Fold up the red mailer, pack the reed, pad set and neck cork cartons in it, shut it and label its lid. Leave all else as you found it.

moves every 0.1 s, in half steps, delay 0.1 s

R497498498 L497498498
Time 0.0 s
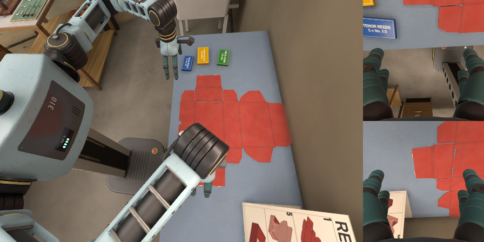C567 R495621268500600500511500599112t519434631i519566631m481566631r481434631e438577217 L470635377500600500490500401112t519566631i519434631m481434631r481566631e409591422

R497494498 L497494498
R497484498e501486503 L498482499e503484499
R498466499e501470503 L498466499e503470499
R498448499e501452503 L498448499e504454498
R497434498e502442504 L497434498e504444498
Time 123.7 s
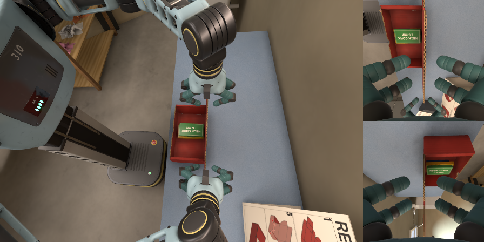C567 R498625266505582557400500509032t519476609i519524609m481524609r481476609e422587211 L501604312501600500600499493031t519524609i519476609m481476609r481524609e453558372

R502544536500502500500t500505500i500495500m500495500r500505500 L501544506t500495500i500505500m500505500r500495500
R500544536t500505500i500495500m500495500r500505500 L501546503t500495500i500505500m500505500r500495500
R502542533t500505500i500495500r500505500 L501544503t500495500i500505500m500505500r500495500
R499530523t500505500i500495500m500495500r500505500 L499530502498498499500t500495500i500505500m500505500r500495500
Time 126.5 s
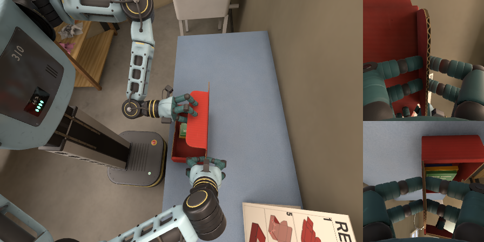C567 R499637274505582557400500510000t519494608i519507608m481507608r481495607e424591215 L496620313600496493496400500000t519506608i519493607m481493607r481506608e451579379

L495508504
hold
hold
hold
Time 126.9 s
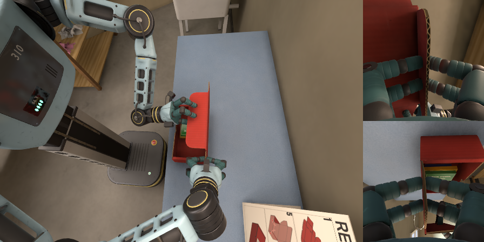C567 R499637274505582557400500510000t519494608i519507608m481507608r481495607e424590215 L495621313596474493474403502000t519506608i519493608m481493607r481506608e448588376

hold
L499494502502498528500t500494495i500509494m500508494r500491492e499496533
L498488503504498558500t500501500i500500499m500500501r500499500
L498482503506498584500t500502500i500498500m500498500r500502500
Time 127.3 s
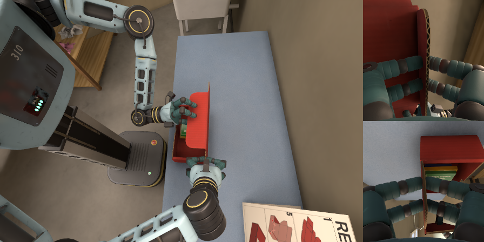C567 R499637274505582557400500510000t519494608i519507608m481507608r481495607e424590215 L495621313597477493477403502000t519506608i519493608m481493607r481506608e448588377

L495476504504500590500t500504500i500496500m500496500r500504500
L482466502505502585500t500510500i500489500m500489500r500511500
L466456503503502577500t500514499i500483500m500482500r500518499
L453446512502504572500t500517499i500487501m500486501r500517499
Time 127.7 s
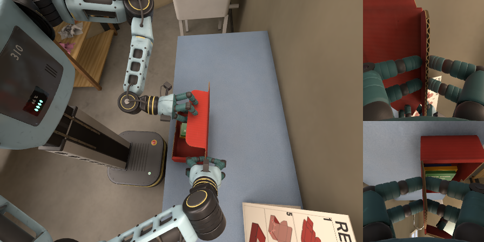C567 R499637274505582557400500510000t519494608i519507608m481507608r481495607e424590215 L495619313597524495524403499006t519512609i519489608m481489608r481511609e449581388

L451444529497506571500t500509500m500492501r500509500
L462456563489512570500t500503501r500502501
L476470595478516567500t500500501r500500501
L489482619469518566500
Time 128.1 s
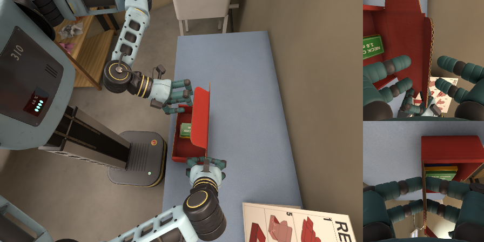C567 R499637274505582557400500510000t519494608i519507608m481507608r481495607e424590215 L488612317579560491560420497032t519524608i519477609m481476609r481525609e448574398

L498488627466518567500
L510498623463520569500
L527512613460520572500
L553534582460520569500
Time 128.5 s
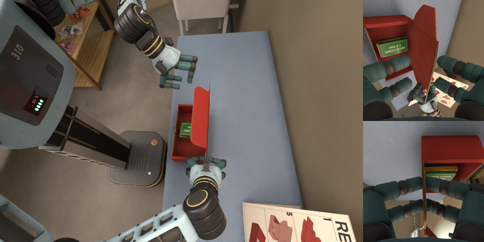C567 R499637275505582557400500510000t519494608i519507608m481507608r481495607e424590215 L486610333554580475583444500032t519524609i519476609m481476609r481524609e433569422

L577556550463518564500
L591572523467518560500
L588578509470516555500
L561558503478512539500
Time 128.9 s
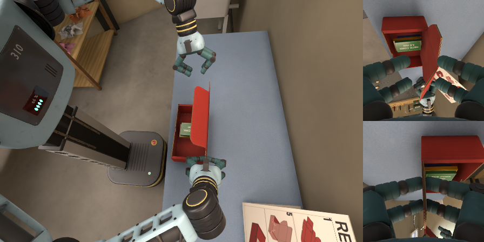C567 R499637275505582557400500510000t519494608i519507608m481507608r481495607e424590215 L496618346513586451599484497032t519524609i519476609m481476609r481524609e432572423

L529534500
hold
hold
hold
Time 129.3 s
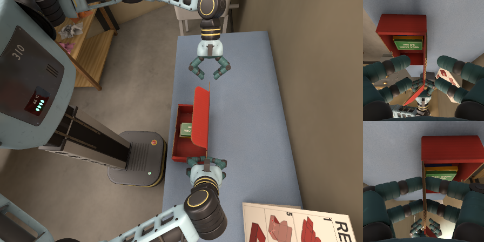C567 R499637275505582557400500510000t519494608i519507608m481507608r481495607e424590215 L504625346495582443600500492032t519524609i519476609m481476609r481524609e438577414

hold
hold
hold
L497498498
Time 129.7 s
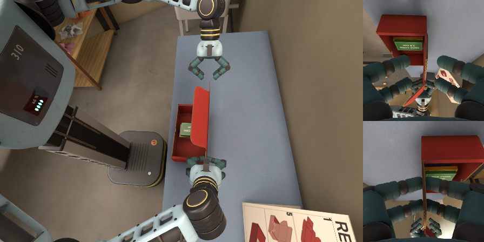C567 R499637275505582557400500510000t519494608i519507608m481507608r481495607e424590215 L504626346495582443600500493032t519524609i519476609m481476609r481524609e439577414

L497498498
hold
hold
Rt500510493m500484484
hold
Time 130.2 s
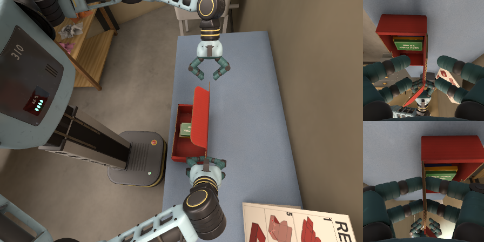C567 R499637275505582557400500510000t519494608i519507608m481507608r481495607e424590215 L504626346496582443600500493032t519524609i519476609m481476609r481524609e439577414

hold
L498514489498500499500t500495500i500505500m500505500r500495500
L500528478499500497500
L501540470499500494500t500495500i500505500m500505500r500495500e511512481
L501542467t500495500i500505500m500505500r500495500
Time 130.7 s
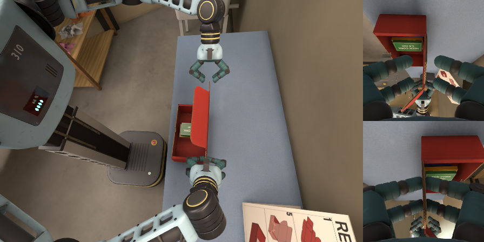C567 R499637275505582557400500510000t519494608i519507608m481507608r481495607e424590215 L504628344496582443600500493024t519520609i519480609m481480609r481521609e439578413

L501544467499500494500t500495500i500505500m500505500r500495500
L500542468499500494500t500495500i500505500m500505500r500495500
L500530478t500495500i500505500m500505500r500495500
L498516489t500495500i500505500m500505500r500495500
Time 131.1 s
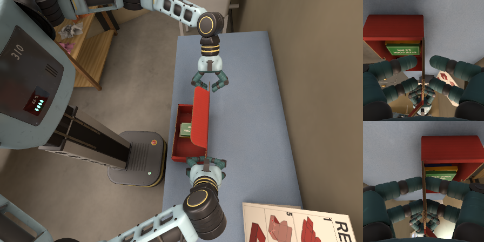C567 R499637275505582557400500510000t519494608i519507608m481507608r481495607e424590215 L505635339498582442600497492014t519515609i519484609m481484609r481516609e440580410

Lt500495500i500505500m500505500r500495500
Lt500495500i500505500m500505500r500495500
Lt500495500i500505500m500505500r500495500
R497498501500504500500 L497498501500496500500t500495500i500505500m500505500r500495500
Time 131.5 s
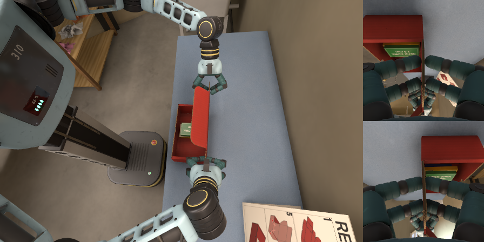C567 R499637275505582557400500510000t519494608i519507608m481507608r481495607e424590215 L505637337499582442600496492002t519508609i519490609m481490609r481510609e440581409

R493500503501520498500 L494500498500480500500t500501500i500499500m500499500r500495500
R489500502501540498500 L491500499498460499500t500496496i500507495m500507495r500494495
R485500504504554498500 L484502499498446499500t500491492i500514488m500513488r500488489
R484500506504562498500 L481502499497438498500t500487489i500518483m500519482r500484483
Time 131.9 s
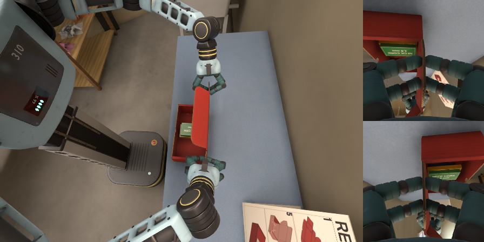C567 R498637275513582556403500522000t519494608i519507608m481507608r481495607e422591213 L505637337506582443600496505000t519507609i519492609m481492609r481506609e439581411

R484500506504564498500 L481502499496436499500t500488490i500516485m500517484r500485485
R485500507504564498500 L485500497496436499500e480486530
R485502507506564499500 L485500497496436499500i500515486m500516485
R487502508506564499500e480500484 L485502494496436499500t500489491
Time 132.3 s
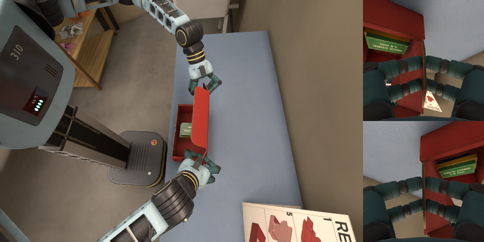C567 R496637275533581549416501555000t519494608i519506608m481507608r481495607e415592207 L502637337527581448592495539000t519506608i519494607m481493608r481506608e434580418

R487502508504564501500e486504493 L484502491494434501500
R489502509504564501500 L486502493494434501500
R490502510504566501500 L487502491494434501500
R490502510506566499500t500510492i500484485m500483483r500514488 L488502489494434501500
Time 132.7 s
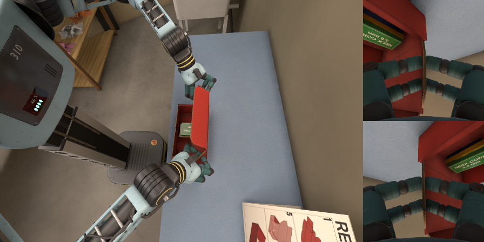C567 R495637277548580536440500580000t519494608i519506608m481507608r481495607e412592205 L500638336544580459572496569000t519506608i519494607m481493608r481505608e433579420

R492502512506566499500 L489500488494434501500
R493500514506566499500 L490500486496434499500
R495500514506566499500 L491500484496434499500
R495500514506566499500 L491500484496434499500
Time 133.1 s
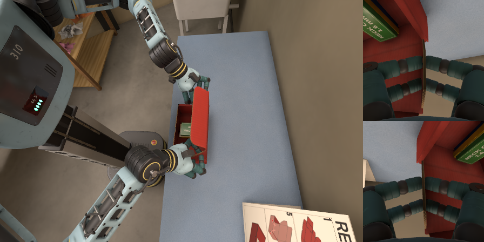C567 R494637279558579519472498596000t519494608i519506608m481507608r481495607e412597209 L499638335556579475543498590000t519506608i519494607m481493608r481505608e434583417

R497500515506566499500 L492500483494434498500
R496502517505564496500 L494500484495436497500
R488506514502550482500 L486506488494450484500
R479512510502534465500 L478512493493466468500
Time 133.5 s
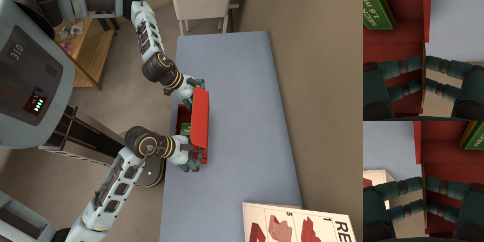C567 R494637281562579501504496600000t519494608i519506608m481507608r481495607e416603217 L498638333561579492513500599000t519506608i519494607m481493608r481505608e438588408

R471520504498512450500 L470518499492486451500
R467524502495498443500 L467524502493500442500
R466528501493492439500 L466528503497508437500e467536516
R468532500491490438500 L469532503498510436500
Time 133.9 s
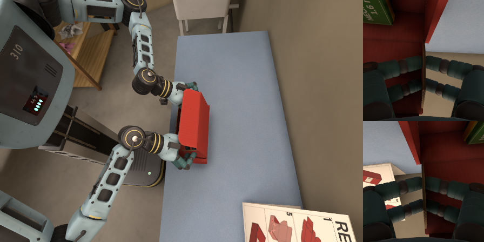C567 R490639282577563491516494599000t519494608i519506608m481507608r481495607e412608219 L495640332577563499499502600000t519506608i519494607m481493608r481505607e436594406

R471536500490490437500 L472536502500510437500
R474536502490488440500 L473536504500512440500
R480526501492490456500 L480526501501510457500
hold
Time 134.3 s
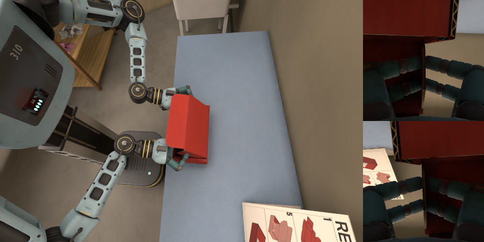C567 R486644282595529493508496600000t519494608i519506608m481507608r481495607e404612217 L491644333595529494506502600000t519506608i519494607m481493608r481505608e431600407

hold
L496504499
R496502502 L496502499
hold
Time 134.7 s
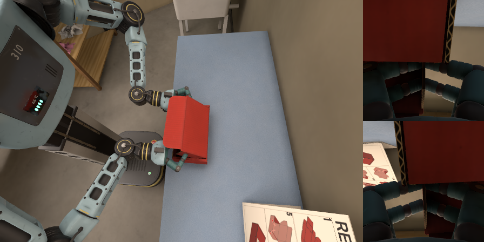C567 R485645282597522495506497600000t519494608i519506608m481507608r481495607e401613217 L490645333597523492508502600000t519506608i519494607m481493608r481506608e430603407

Lt500494496i500508494m500509493r500492494
R497504501 Lt500500499i500500499m500499500r500499500
L497502501t500502500i500498500m500498500r500502500
L499500502t500504500i500496500m500496500r500504500
Lt500510500i500490500m500490500r500511500
L501500503t500521503i500479503m500478503r500523503
